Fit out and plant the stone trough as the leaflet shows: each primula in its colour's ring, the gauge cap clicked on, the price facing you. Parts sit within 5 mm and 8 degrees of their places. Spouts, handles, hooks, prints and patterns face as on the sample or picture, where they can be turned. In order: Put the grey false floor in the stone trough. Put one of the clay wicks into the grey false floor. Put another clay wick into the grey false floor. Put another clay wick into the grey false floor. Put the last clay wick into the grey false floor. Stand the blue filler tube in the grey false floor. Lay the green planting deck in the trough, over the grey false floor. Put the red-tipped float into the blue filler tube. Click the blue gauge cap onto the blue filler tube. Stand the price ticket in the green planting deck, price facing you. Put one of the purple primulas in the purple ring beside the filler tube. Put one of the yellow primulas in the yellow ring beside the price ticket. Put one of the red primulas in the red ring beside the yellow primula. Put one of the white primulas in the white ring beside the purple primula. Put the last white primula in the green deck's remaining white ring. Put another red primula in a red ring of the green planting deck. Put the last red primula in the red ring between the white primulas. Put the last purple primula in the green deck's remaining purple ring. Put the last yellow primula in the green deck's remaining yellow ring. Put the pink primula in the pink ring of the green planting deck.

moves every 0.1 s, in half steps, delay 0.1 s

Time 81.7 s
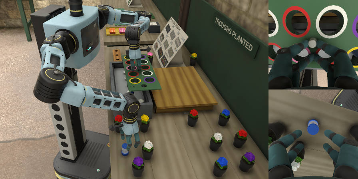C535 R499693424500600500462500592048t519467631i519532631m481532631r481468631e434603404 L502663534509599505513504401012t519512630i519484631m481496631r481506631e518616605

L422514495e511490462
L446518498e507496472
L468516499
hold
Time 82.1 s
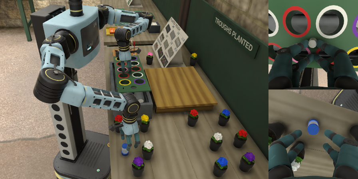C535 R499693424500600500462500592048t519467631i519532631m481532631r481468631e434603404 L492666533508599505513504401012t519512630i519484631m481496631r481506631e520616600

L492502502
Lt499483492i500532481
L496498502
hold
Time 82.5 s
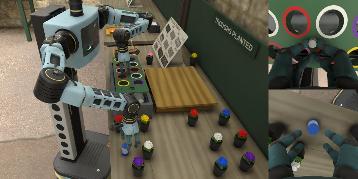C535 R499693424500600500462500592048t519467631i519532631m481532631r481468631e434603404 L492667533508600505513504401012t519512630i519485631m481496631r481506631e520616599

hold
hold
hold
L500498502
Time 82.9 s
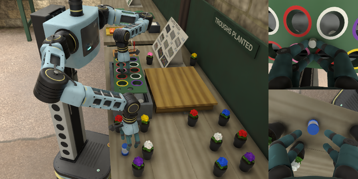C535 R499693424500600500462500592048t519467631i519532631m481532631r481468631e434603404 L491667533508600505513504401012t518512630i519485631m481496631r481506631e520616599

hold
hold
hold
L500504500506496498500
L500510498510492498500
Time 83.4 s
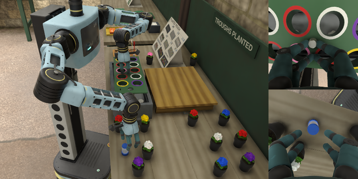C535 R499693424500600500462500592048t519467631i519532631m481532631r481468631e434603404 L492667533508600506513505401012t518512630i519485631m481496631r481506631e520616599

L500512498510492498500
L498512500
L498516502
L498522504
